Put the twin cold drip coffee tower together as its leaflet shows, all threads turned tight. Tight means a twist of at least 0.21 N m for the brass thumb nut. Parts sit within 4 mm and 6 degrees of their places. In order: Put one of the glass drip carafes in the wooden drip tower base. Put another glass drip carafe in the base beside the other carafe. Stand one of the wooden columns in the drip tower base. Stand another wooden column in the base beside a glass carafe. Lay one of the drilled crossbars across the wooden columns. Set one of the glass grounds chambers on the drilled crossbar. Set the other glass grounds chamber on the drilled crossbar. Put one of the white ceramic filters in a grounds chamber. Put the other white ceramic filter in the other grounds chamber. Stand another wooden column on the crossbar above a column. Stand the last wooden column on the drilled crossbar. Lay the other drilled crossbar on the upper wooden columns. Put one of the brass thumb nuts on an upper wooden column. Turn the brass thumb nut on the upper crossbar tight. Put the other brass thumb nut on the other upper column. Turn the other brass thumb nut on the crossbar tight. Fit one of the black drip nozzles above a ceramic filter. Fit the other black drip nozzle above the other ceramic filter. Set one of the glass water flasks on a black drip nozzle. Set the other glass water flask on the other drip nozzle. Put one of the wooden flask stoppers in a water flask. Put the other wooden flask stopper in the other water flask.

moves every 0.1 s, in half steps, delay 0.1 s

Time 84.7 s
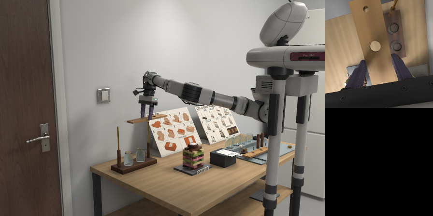C509 R474577660489599489431500572053e533533592

R479502509
hold
hold
hold
R489502506
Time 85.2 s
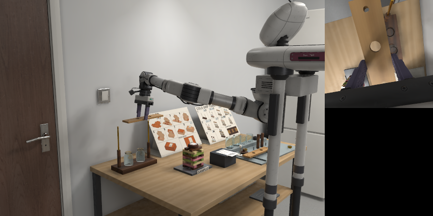C509 R470577661488599489431500572053e532533597

R471504514
R450506523
R439508529500500500500
R445518525
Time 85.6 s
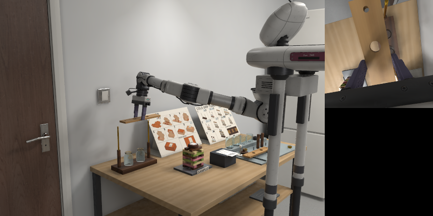C509 R465578664489599489431500572053e532535605

R460526518
R477526508
R492522503
R498520499
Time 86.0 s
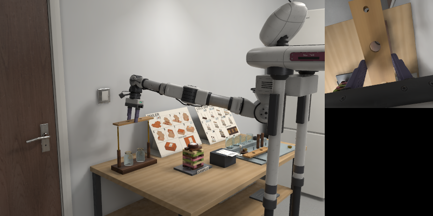C509 R456584668489599489431501572053e534539621

R500520500
R500520500
R500518500
R500516500
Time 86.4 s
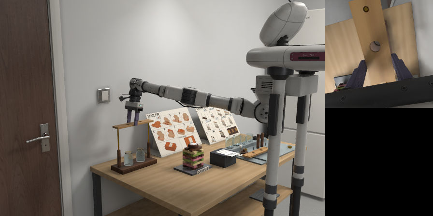C509 R456588668489599489431500572053e534541619

R502514501
hold
hold
hold
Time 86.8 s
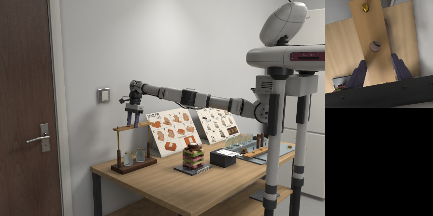C509 R456591668489599489431500572053e533542618

R500512500
R500528500
R500550500
R500566500
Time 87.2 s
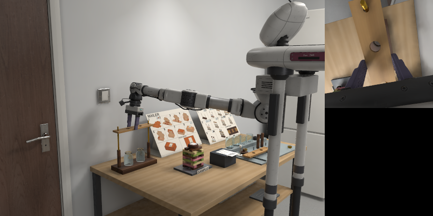C509 R456595668488599489431500572053e533543617

R500578500
R500578500
R500570500
R500558500
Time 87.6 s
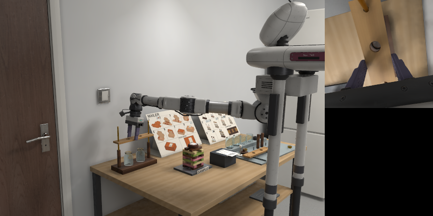C509 R456611668489599489431500572053e532551616

R500540500
R500524500
R500512500
R500508500
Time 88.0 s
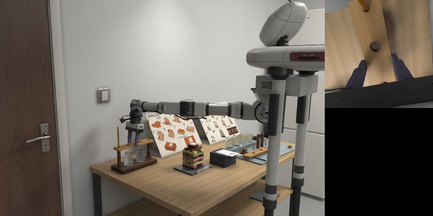C509 R456619668489599489431500572053e531555615

hold
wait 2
R500502500501500498512
hold
hold
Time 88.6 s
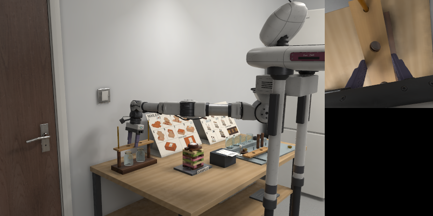C509 R456619668489599489431500572053e531556616

R500500500500500500500
hold
hold
hold
R500486500
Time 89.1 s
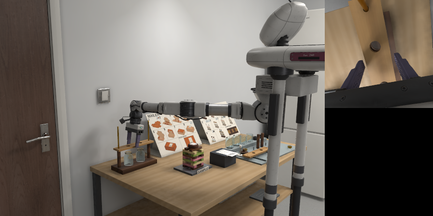C509 R456619668489599489431501572065e531556616

R500472500
R501462503
R504462506
R517452522
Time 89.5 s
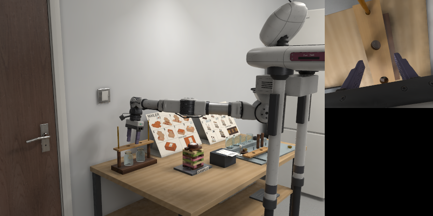C509 R456613668489599489431500572065e531554616

R533442541
R554444558
R570458567
R582474570
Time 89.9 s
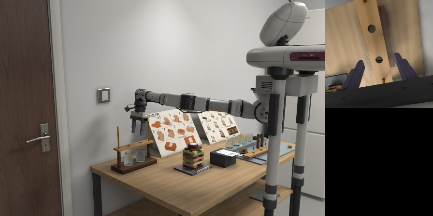C509 R464602677489599489431500572065e532548617

R587484572500502500500
R591494569500506500500
R592498567500508500495
R595502564500508500500
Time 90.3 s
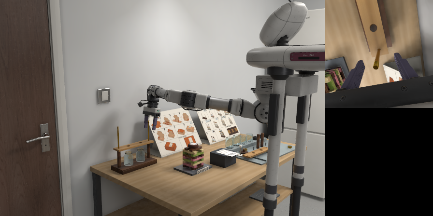C509 R482599692488599489433500574065e533544619

R596504562500508500500
R596506560498510499500
R597504559499510497500
R598506557500510500500
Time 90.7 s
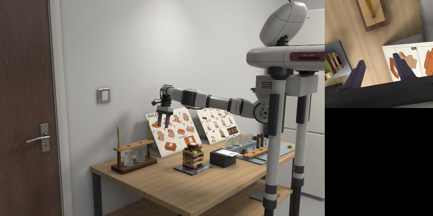C509 R503600706487598489438501578060e535543624

R599506553500508500500e514504536
R603504550500508500500e515508538
R604502546500510500500
R605502544500510500500
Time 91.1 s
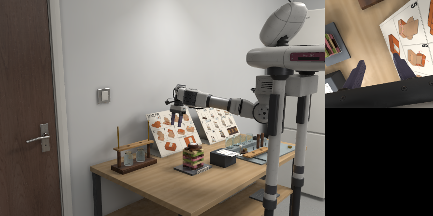C509 R524601717486598490443500582060e537544632

R605502540500510500500
R606500536500510500500
R609498533500508500500
R611498530500508500500
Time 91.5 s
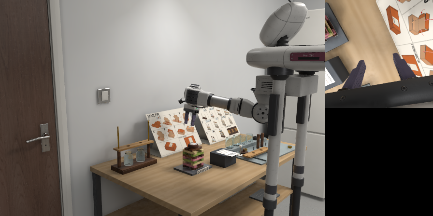C509 R546601726484598491449500586060e542544641

R612498528500510500500
R611500525498510499500
R611500525498510499500
R611502523500508500500
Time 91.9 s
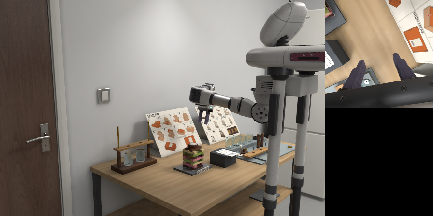C509 R570600732483598491455501589060e548543650

R611504523500508500500
R609508523500510500500
R609512523500510500500
R611516525500510500500
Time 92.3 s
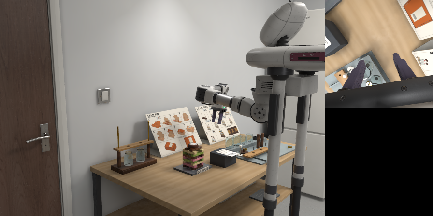C509 R593602737482598492461501592060e558543661

R610520527500510500500
R607526528500510500500
R605530527500508500500
R603536529500508500500
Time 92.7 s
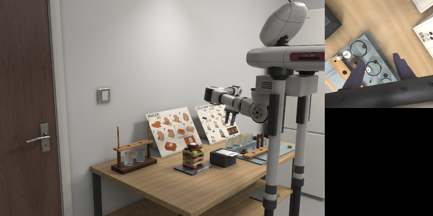C509 R616606743481598493468501595060e572545673

R600542530500510500500
R592550528502510501500
R579556523502508501500
R552550516
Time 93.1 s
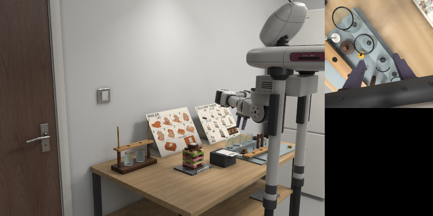C509 R636616749480598494474501597060e589551682

R527536509
R509518504
R502506501
hold
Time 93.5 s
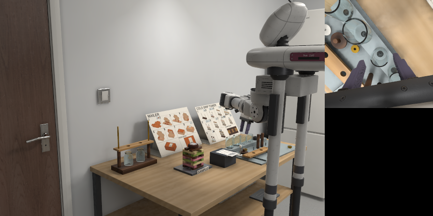C509 R642623751480598494475501597060e597555684

hold
R500514500
R500528500
R500544500
R500550500500502500460
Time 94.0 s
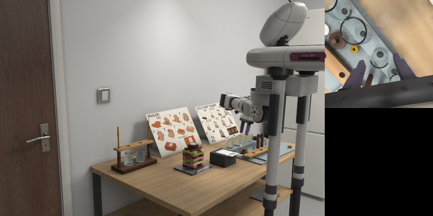C509 R642626751480598494475501597060e597557684

R500544500500502500460
R500528500501500498460
R500512500
R500504500500500500460
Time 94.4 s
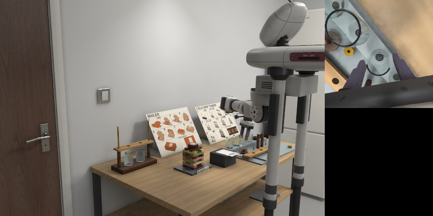C509 R642634751481598494475501597051e597561685

R500502500500500500490
R500502500500500500490
R500502500500500500490
hold
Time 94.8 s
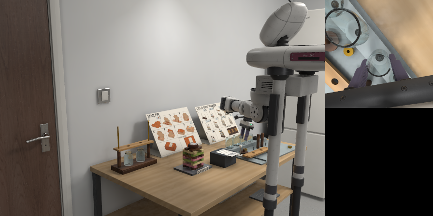C509 R642634751481598494475501597045e597561684

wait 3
R500488500
R500474500
R499460502
R498450499
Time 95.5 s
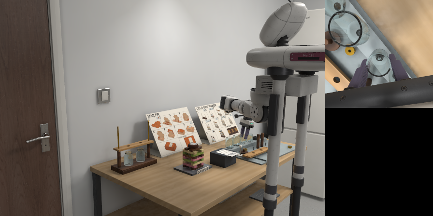C509 R642631751481598494475501597045e597560684

R491430496
R482414491e476462495
R467406485
R453408477
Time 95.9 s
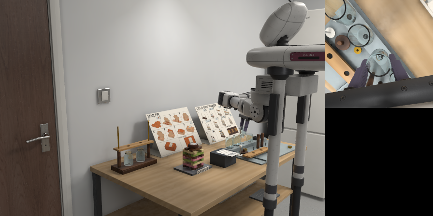C509 R639616750481598495476500597045e594553684

R436418472
R424428465
R415442459
R410452457
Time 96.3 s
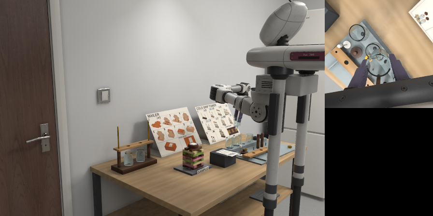C509 R625599743481598495476500597045e580544678

R406464456
R401470456e428460439
R400476453e431458431
R400478453
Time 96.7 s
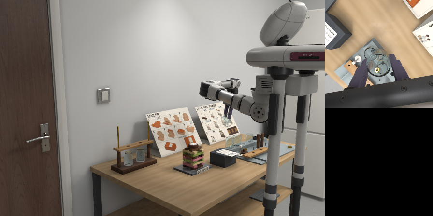C509 R605591734481598495476500597045e564537665

R400484453
R400486453
R402488454
R402488454
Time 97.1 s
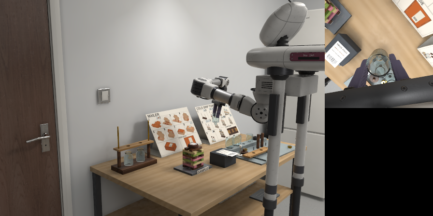C509 R584588723481598495476500597045e550532650

R400490453
R398490453
R398490453
R401492451
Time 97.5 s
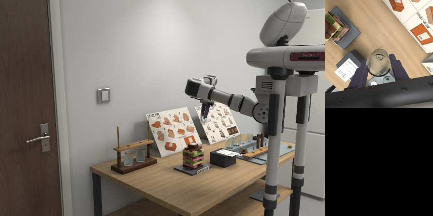C509 R563586713481598495476500597045e541531634

R401492451
R400492453
R400492453
R400492453
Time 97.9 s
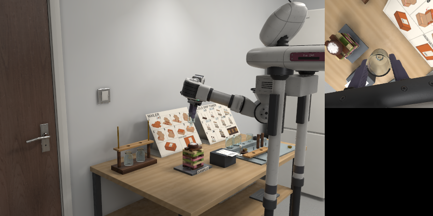C509 R542584703481598495476500597045e536531618

R399492451
R399492451
R400492453
R400494453
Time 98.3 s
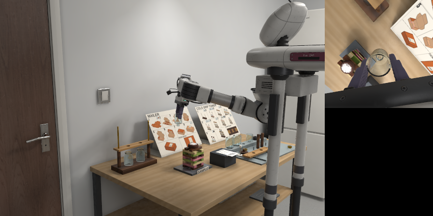C509 R521582692481598495476500597045e533532606

R401494451
R402494450
R402496450
R399498451
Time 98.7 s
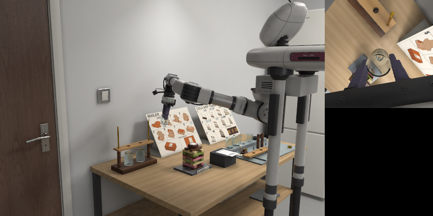C509 R500581681481598495476500597045e533533597

R401500451
R402502450
R402504450
R402506450
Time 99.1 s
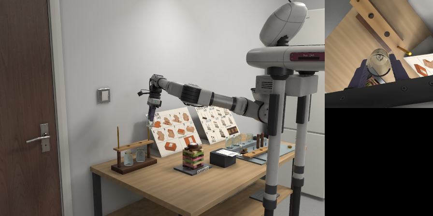C509 R479582670482598495475500597045e532534594

R401510451
R402518454
R410530461
R421538470
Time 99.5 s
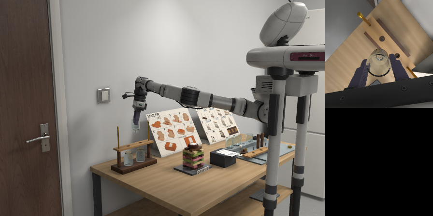C509 R458585660482598495475500597045e531538597

R447538487
R474532500
R491518505
hold
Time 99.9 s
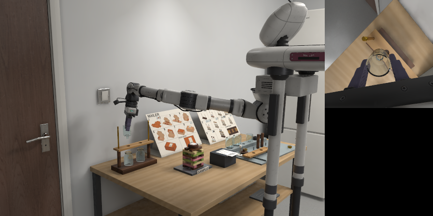C509 R449593657482598495475500597045e531543604

hold
hold
R501508507
R503520514
R504534523
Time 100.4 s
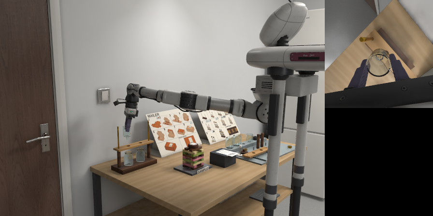C509 R449594658482598495475500597045e531543604

R502542527
R503538519
R501528507
R500518500
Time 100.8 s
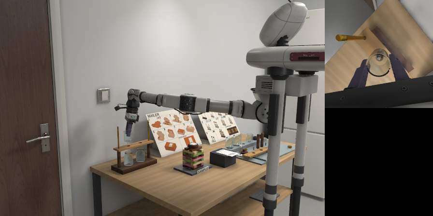C509 R449602662482598495475500597045e531547608

R500516500
R500514500
R500514500
R500516500
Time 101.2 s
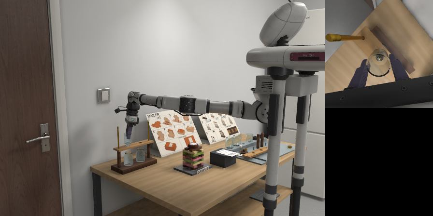C509 R449605662482598495475500597045e530549607

R500518500
R500516500
R500512500
hold
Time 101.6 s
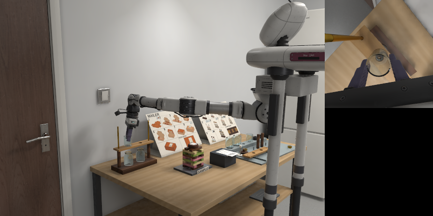C509 R449609662482598495475500597045e530551607

hold
R500500500500500500512
hold
hold
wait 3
